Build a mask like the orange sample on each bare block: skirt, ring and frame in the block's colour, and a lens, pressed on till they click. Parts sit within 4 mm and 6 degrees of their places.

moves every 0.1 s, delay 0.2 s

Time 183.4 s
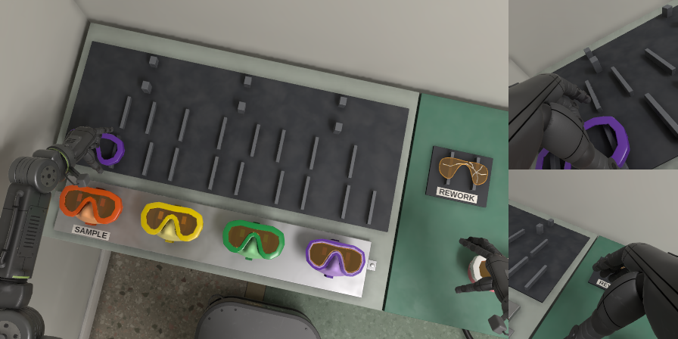C582 R608739234455589508519500598081t512491604i518587605m503588606r490588602l477585588e636723136 L417768299528596493483498402060t513510603i513412604m505463562r492466556l482467550e393723204

hold
hold
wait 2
L499507498500499500500
L498514498
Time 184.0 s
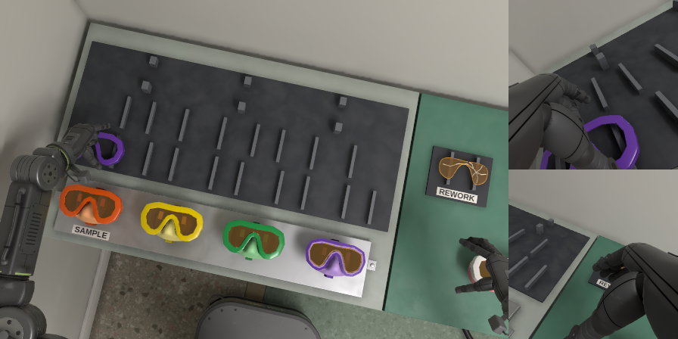C582 R608739234455589508519500598081t512491604i518587605m503588606r490588602l477585588e636723136 L416770300527596495484499401060t513510603i513412604m505463562r492466556l482467550e394724206

L498518498
L499517499
L500514498
L500511499
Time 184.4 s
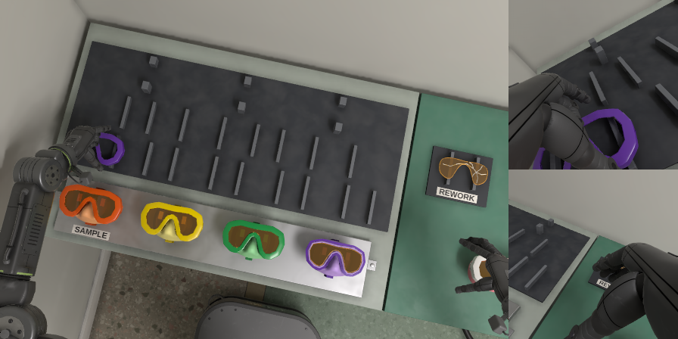C582 R608739234455589508519500598081t512491604i518587605m503588606r490588602l477585588e636723136 L416774300527596495485499401060t513510603i513412604m505463562r492466556l482467550e394725205

L500508499
L500506499
hold
hold
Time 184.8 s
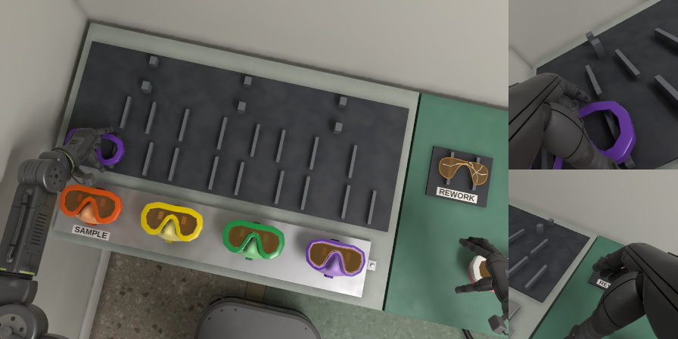C582 R608739234455589508519500598081t512491604i518587605m503588606r490588602l477585588e636723136 L416778300527596495485499401060t513510603i513412604m505463562r492466556l482467550e394726206

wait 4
Lt500493501i500506501
Lt500487501i500512501
Lt500491502i500508502
Lt500493501i500506501m500500499r500500499l501500499
Lt500489501i500511501m500500497r500500497l501500498
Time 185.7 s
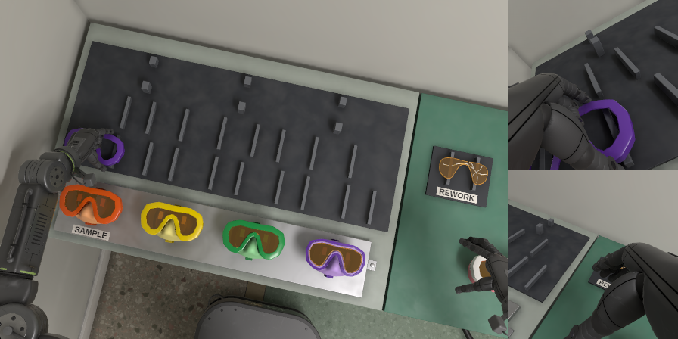C582 R608739234455589508519500598081t512491604i518587605m503588606r490588602l477585588e636723136 L416779300527596495485499401051t513504604i513418605m505463562r492466556l482467550e394727206

Lt500486501i500514501
Lm500500497l501500498
L501496499i501514501m500500497r500500498l501500498
L502491498r500500498
